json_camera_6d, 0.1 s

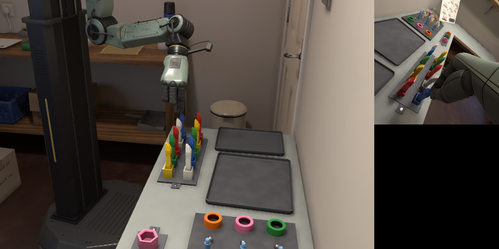R -23 -54 1276, 0 91 42, -16 41 -90, 0, tips 18 48 150, 23 61 150, 8 52 87, -13 49 78. Base. Camera 617, 1 -91 -42
{"arm": {"position": [-0.023, -0.054, 1.276], "rotation": [0.987, 0.071, -0.146, -0.163, 0.412, -0.897], "gripper": 0.000, "thumb": [0.018, 0.048, 0.150], "index": [0.023, 0.061, 0.150], "middle": [0.008, 0.052, 0.087], "ring": [-0.013, 0.049, 0.078]}, "base": [0.000, 0.000, 0.000]}

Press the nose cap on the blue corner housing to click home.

{"arm": {"position": [-0.023, -0.051, 1.277], "rotation": [0.987, 0.074, -0.145, -0.162, 0.415, -0.895], "gripper": 0.000, "thumb": [0.020, 0.056, 0.147], "index": [0.023, 0.056, 0.149], "middle": [0.008, 0.052, 0.086], "ring": [-0.013, 0.049, 0.076]}, "base": [0.000, 0.000, 0.000]}
